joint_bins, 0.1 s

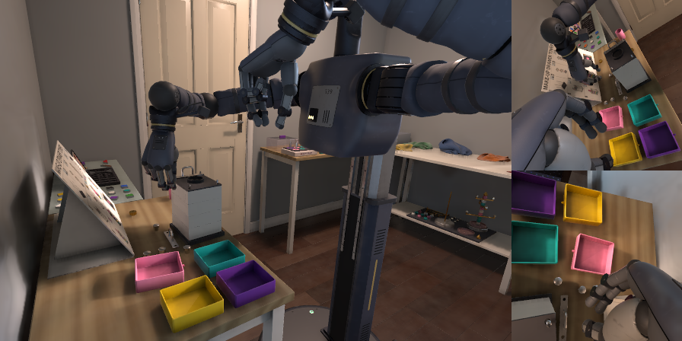R joints 77 22 -76 84 76 -87 -4, 543 -66 204, -19 -41 -89, 41 79 -45, 14, tips 15 32 124, 23 61 126, 6 61 126, -10 40 65, -22 40 57. L joints 95 74 -70 115 118 -78 -24, 420 249 397, 0 0 -100, -34 94 0, 26, tips 15 -26 124, 24 -67 125, 6 -67 125, -10 -40 66, -21 -39 60. Torso joints 757. Base. Camera 649 680 437, -41 -87 -26, -91 42 3

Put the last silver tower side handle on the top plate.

125 129 128 126 124 131 139 49 128 128 128 128 128 128 128 128 128 128 128 128 128 128 128 128 128 128 128 128 128 128 69 128 128 128 128 128 128 128 128 128 128 128 128 128 128 128 128 128 128 128
